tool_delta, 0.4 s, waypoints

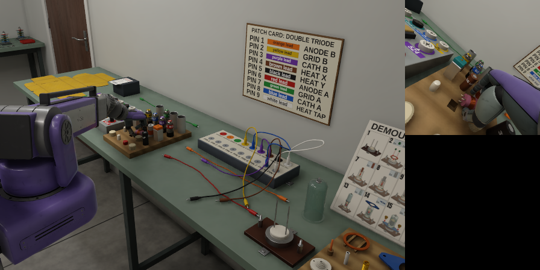R -264 662 1416, 17 97 17, 68 -24 69, 18, tips 15 22 122, 15 73 123, 6 37 87, -8 31 79, -18 32 70. Base. Camera 708, 0 43 90, 100 -1 0

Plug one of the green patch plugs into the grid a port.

R499500502500500500498t500502500i500499500m500500500r499500499l500500501 B500500500
